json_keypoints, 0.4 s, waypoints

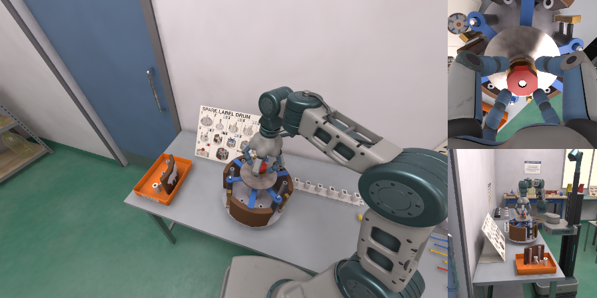R 427 162 262, 0 0 -100, -98 21 0, 57, tips 0 -38 158, 38 0 158, 0 38 158, -39 0 158. Base. Camera 18 186 738, 68 20 -71, 28 -96 0
{"arm": {"points": [427.2, 161.3, 381.5, 465.0, 153.8, 261.5, 389.3, 169.8, 261.6], "thumb": [0.0, -38.2, 157.6], "index": [38.2, 0.0, 157.8], "middle": [0.0, 38.2, 157.7], "ring": [-38.5, 0.0, 157.5]}, "base": [0.0, 0.0, 0.000]}

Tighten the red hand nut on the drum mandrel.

{"arm": {"points": [427.5, 161.8, 380.9, 450.5, 168.5, 260.8, 403.9, 154.4, 261.0], "thumb": [0.0, -25.0, 157.6], "index": [24.1, 0.0, 157.8], "middle": [0.0, 24.3, 157.7], "ring": [-25.6, 0.0, 157.6]}, "base": [0.0, 0.1, 0.000]}
